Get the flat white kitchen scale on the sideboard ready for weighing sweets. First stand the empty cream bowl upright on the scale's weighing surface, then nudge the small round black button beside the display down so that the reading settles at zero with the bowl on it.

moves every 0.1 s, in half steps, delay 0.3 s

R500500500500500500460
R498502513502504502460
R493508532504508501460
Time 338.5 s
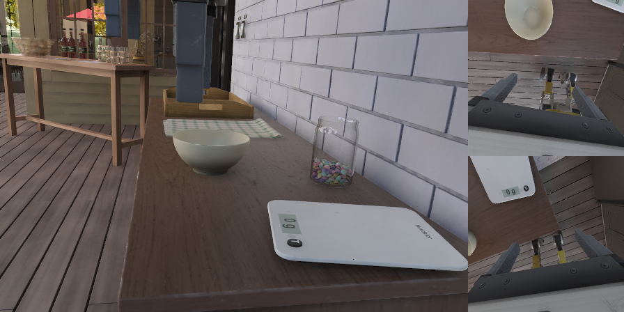C515 R493508340500600501501501400110e453464281 L457495410500600500501500400110e406435460

R488516559507516503480
R484522584511524506500
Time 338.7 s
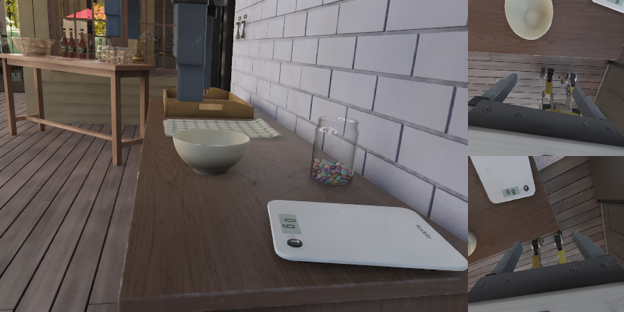C515 R493508340500600501501501400083e453464281 L457495410500600500501500400110e406435460

R482524598515528507500
R481526603515528506500
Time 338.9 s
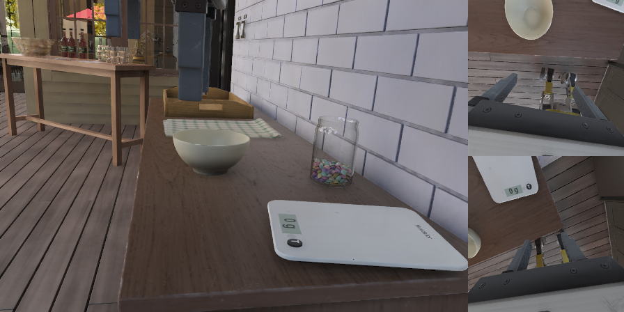C515 R492509345499600503497503400050e454464283 L457495410500600500501500400110e406435460

R480526605515528506500
R480526605515530507500
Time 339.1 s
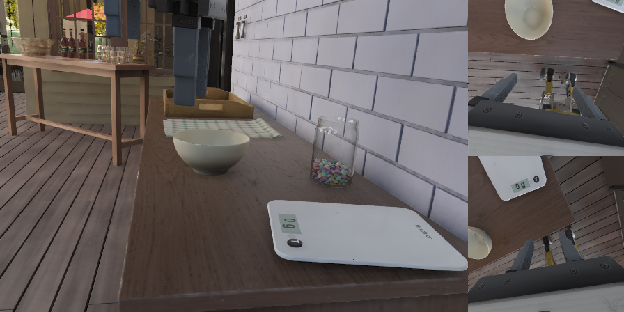C515 R490511355497600508487507401050e455465288 L457495410500600500501500400110e406435460

R481526605515530507500
R483528604517530505500e500512559
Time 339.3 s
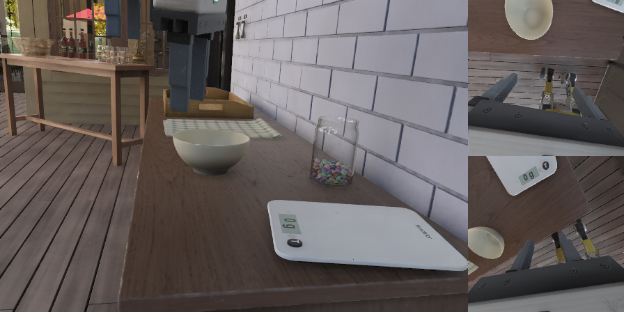C515 R488514366496599513476512404050e457467294 L457495410500600500501500400110e406435460

R483530604517528505500e498516561
R483530602515528506500
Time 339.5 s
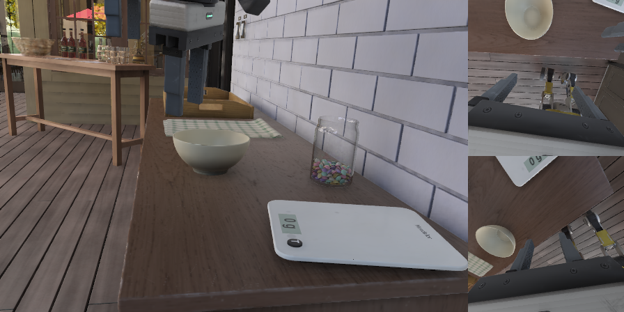C515 R486517378494598520464516408050e458469301 L457495410500600500501500400110e406435460

R485536600515530507500
R486540596515530506500
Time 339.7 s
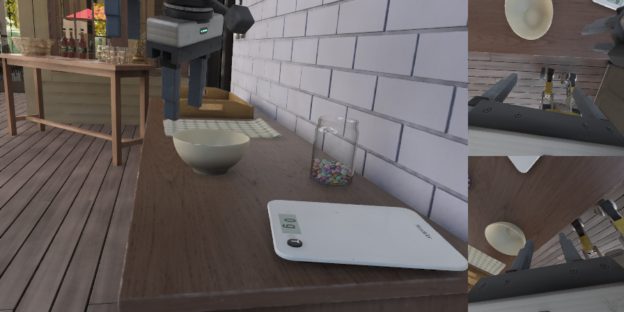C515 R484520389495596526454521414050e458471308 L457495410500600500502500400110e406435460

R489538577513524504500
R493534552511516502500
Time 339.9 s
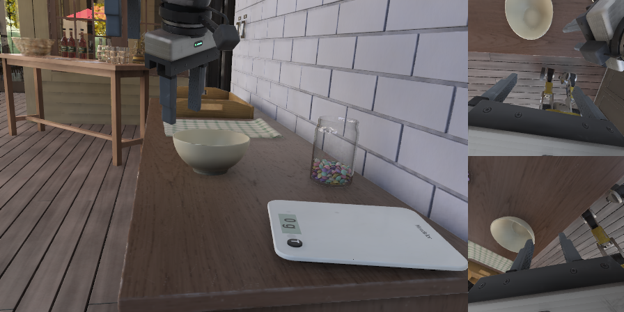C515 R482524401495595532444524420050e457474315 L457495410500600500501500400110e406435460

R498524527506510501500
hold
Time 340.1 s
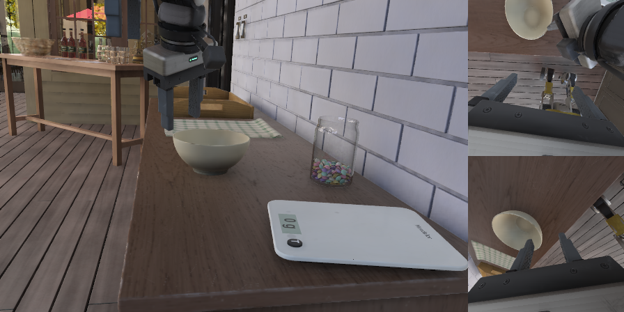C515 R480528411497593537435526428050e456477322 L457495410500600500501500400110e406435460

hold
R500500500
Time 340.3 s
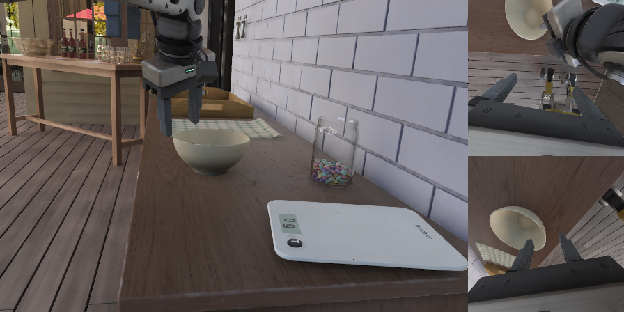C515 R480532416498592540431528433050e455480326 L457495410500600500501500400110e406435460

R500500500
R500504502
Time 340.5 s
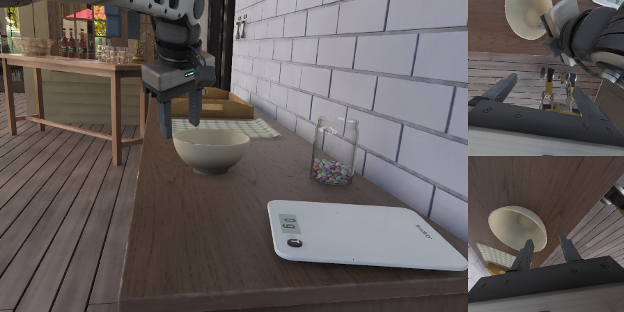C515 R480532416498591541431528434050e455480326 L457495410500600500501500400110e406435460

R501518508
R500534514500500502500
R497542521
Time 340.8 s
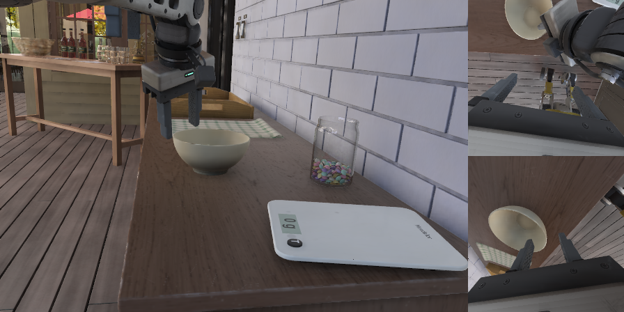C515 R480532416498591541431528433050e455480326 L457495410500600500501500400110e406435460

R499542520
R498534514
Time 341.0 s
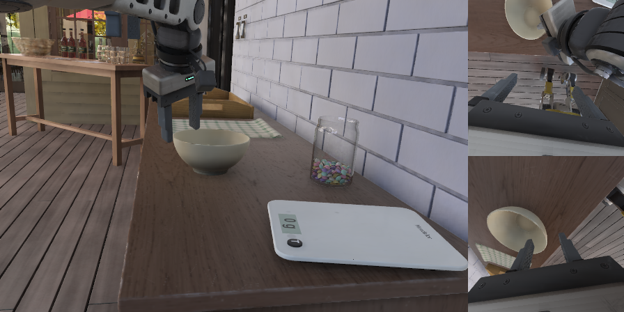C515 R480535417498591541431528434050e455481327 L457495410500600500501500400110e406435460

R499522508502500500460
R501510506502500500460
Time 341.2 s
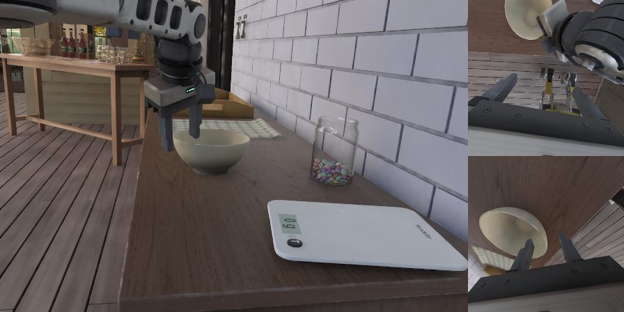C515 R480540420497591541431528434050e454484330 L457495410500600500501500400110e406435460

R500506502500500500467
hold
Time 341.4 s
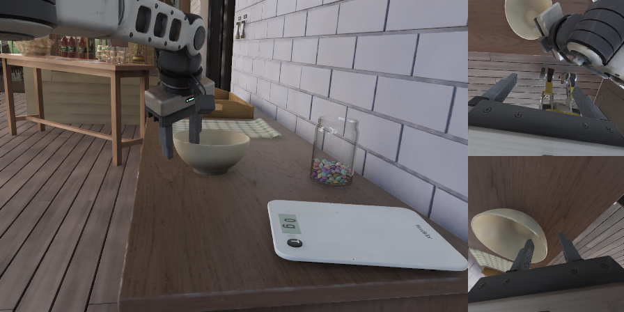C515 R480543421497591541431528434048e453487332 L457495410500600500501500400110e406435460

R500500502
hold
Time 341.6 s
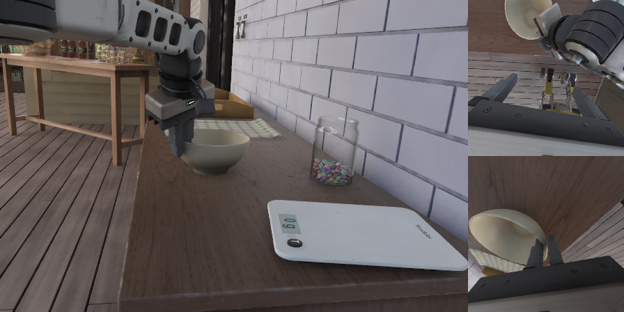C515 R480544421497591541431528434012e453488332 L457495410500600500501500400110e406435460

hold
hold
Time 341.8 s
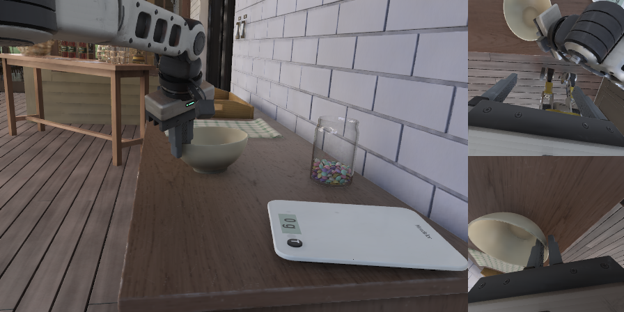C515 R480544421497591541431528434010e453488333 L457495410500600500501500400110e406435460

hold
R500482502502500498500
R504464499501502496500
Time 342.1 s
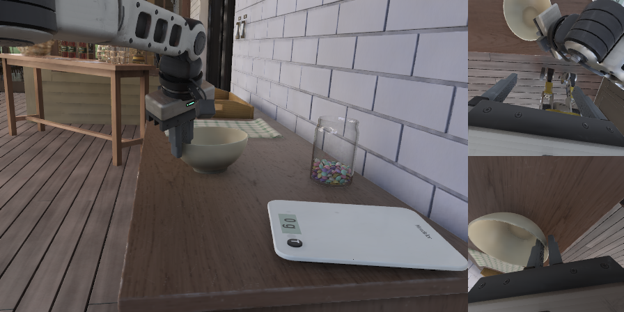C515 R480544421497591541430527433010e452488333 L457495410500600500501500400110e406435460

R516442485501506496500
R530430464502510498500
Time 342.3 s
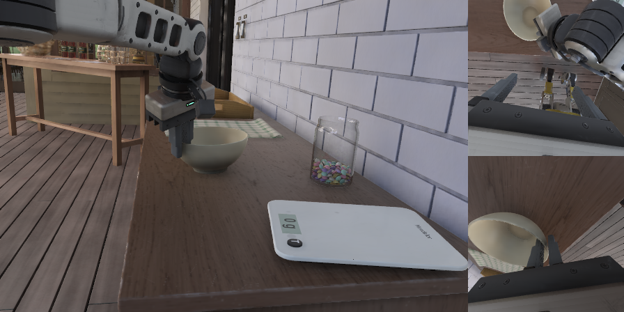C515 R480544421497591541430527433010e452488333 L457495410500600500501500400110e406435460

R549444443502516500500
R563468428502518500500
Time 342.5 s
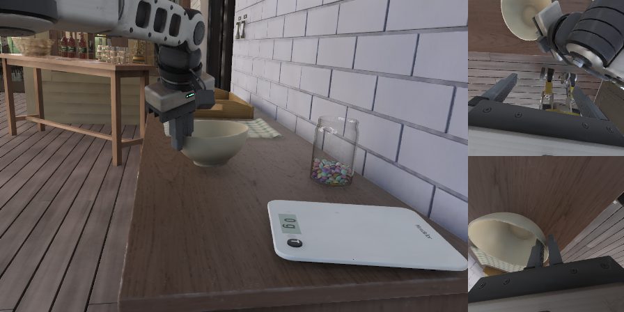C515 R480539421499591541430528434010e453486333 L457495410500600500501500400110e406435460

R568486421502520500500
R569494419502520498500
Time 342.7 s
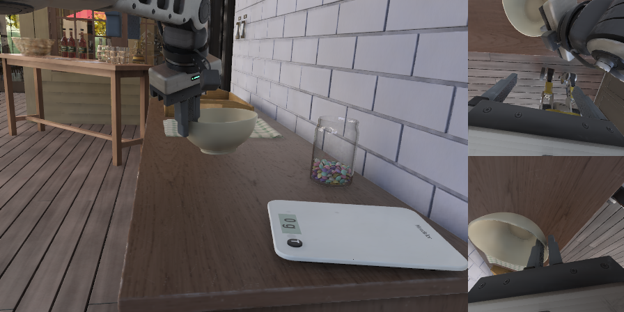C515 R484532416501591541427529438010e454482329 L457495410500600500501500400110e406435460

R571498419500520498500
R571498419500520498500
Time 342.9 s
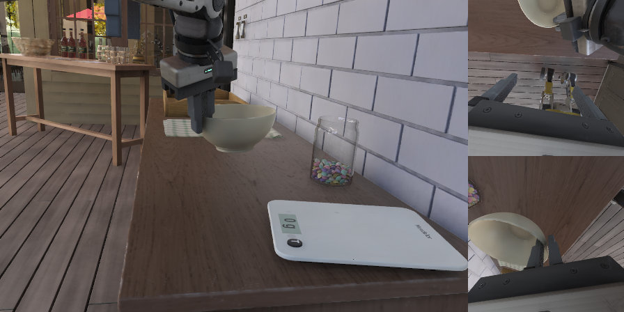C515 R491530408503591541423528443010e456480323 L457495410500600500501500400110e406435460

R571498419502520498500
R571498419502520498500
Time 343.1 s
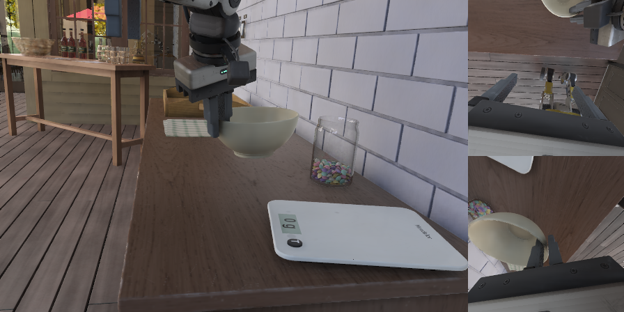C515 R499529399507591541419529449010e458479316 L457495410500600500501500400110e406435460

R571498419502520498500
R570498421502520498500
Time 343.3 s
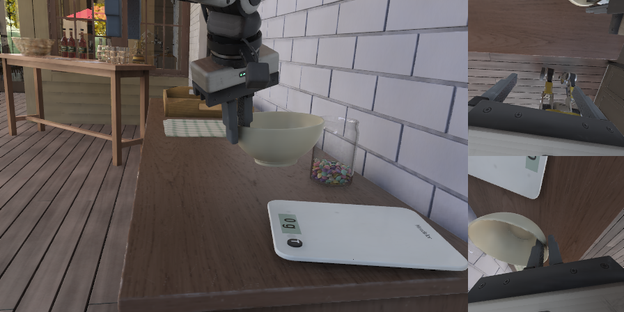C515 R507529390510591540415529456010e459479311 L457495410500600500501500400110e406435460

R570504421500520500500
R564510426500518500500
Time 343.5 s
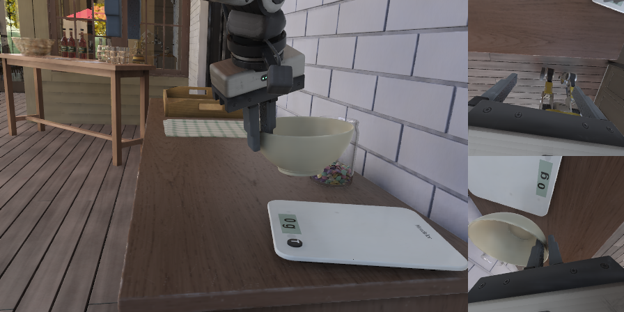C515 R515529381513591539412529463010e459480306 L457495410500600500501500400110e406435460

R547518445502514498500
R529522469501510496500
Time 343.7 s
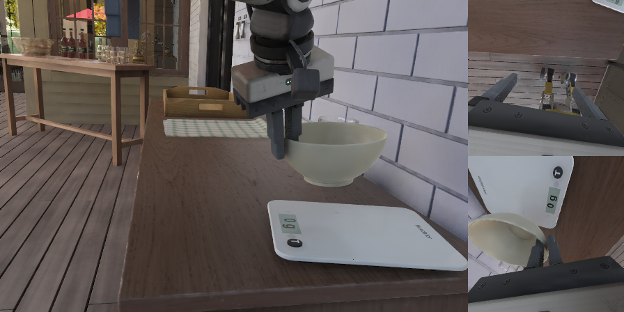C515 R522530372516591538409529470010e459481303 L457495410500600500501500400110e406435460

R512516488500506498500
hold
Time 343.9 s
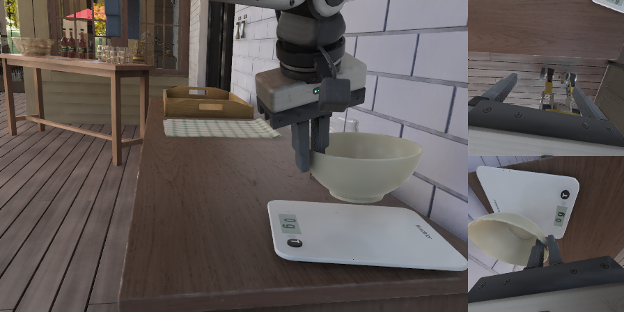C515 R528531366517591537407528474010e460482303 L457495410500600500501500400110e406435460

hold
hold
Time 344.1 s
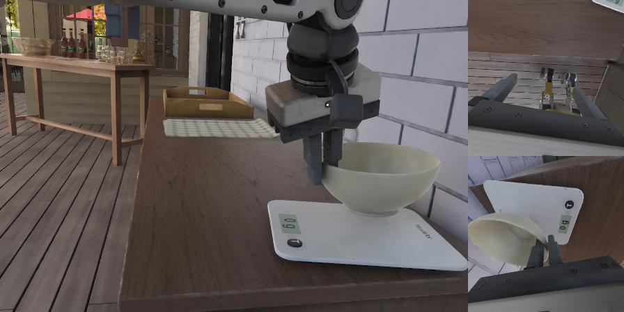C515 R531534361520591537407529479010e460484302 L457495410500600500501500400110e406435460

hold
hold
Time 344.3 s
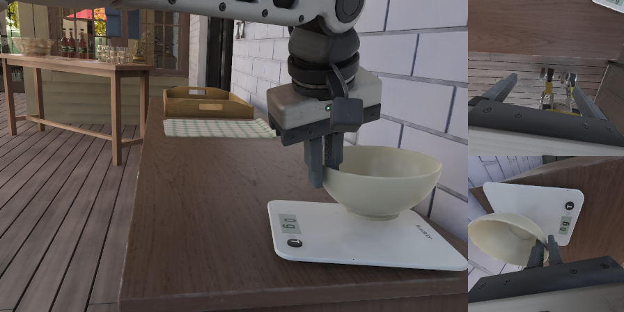C515 R531534362519591536406528479010e460484303 L457495410500600500501500400110e406435460

R502496500
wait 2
R500496502
hold
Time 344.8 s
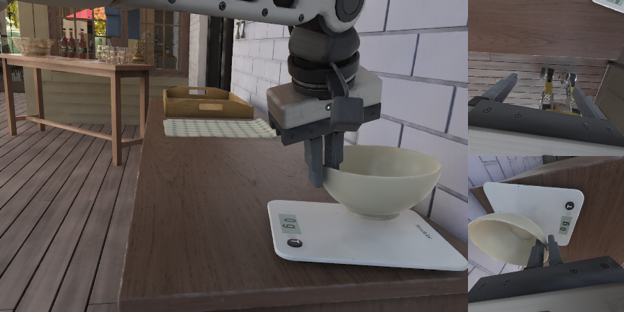C515 R532534362519591536406528479010e460484303 L457495410500600500501500400110e406435460

hold
R501510496501500504500
R501520494501500508500
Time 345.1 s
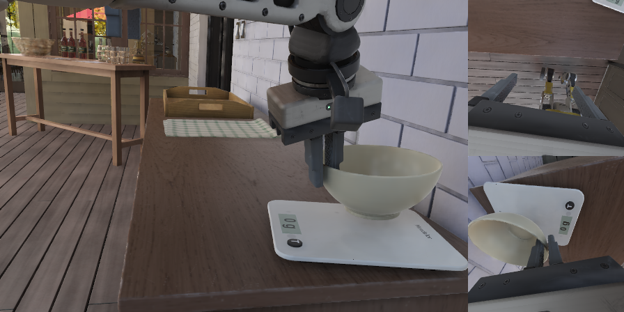C515 R531534362519591536406528479010e460484303 L457495410500600500501500400110e406435460

R501522496501500508500
R502514498
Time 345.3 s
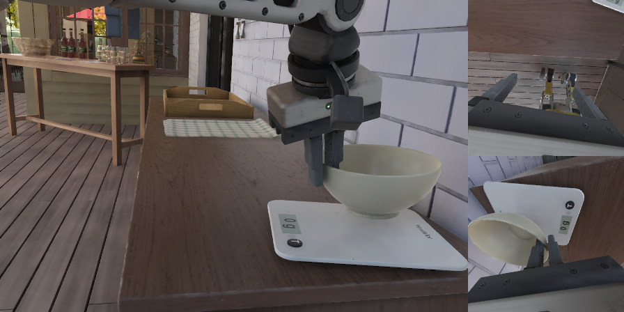C515 R531534362519591536406528479010e460484303 L457495410500600500501500400110e406435460

R504508499500500500500
R504504497
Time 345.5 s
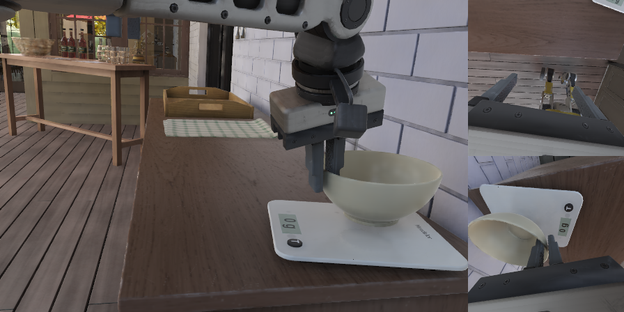C515 R531537361516592537405525479010e460486306 L457495410500600500501500400110e406435460

R502502500
hold
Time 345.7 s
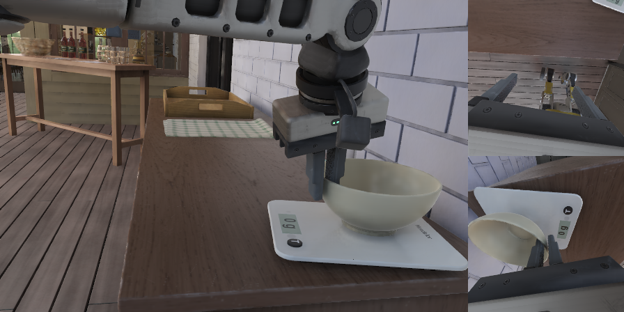C515 R531539361514592537405523479010e459487308 L457495410500600500501500400110e406435460

hold
R500500500500500500525
